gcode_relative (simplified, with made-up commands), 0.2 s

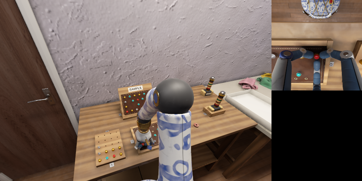R 410 -52 25, -1 0 -100, 51 86 -1, 19, tips 0 -18 131, 15 9 131, -15 9 131. Base. Camera 24 123 729, 78 -26 -57, -32 -95 0

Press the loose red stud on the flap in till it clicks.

G91 G1 X-0.1 Y0.0 Z7.4 A0.0 B0.0 C0.0 S10.9
M100 (thumb) 0.0 4.0 0.5
M100 (index) -2.2 -1.2 1.0
M100 (middle) 2.3 -1.4 0.5
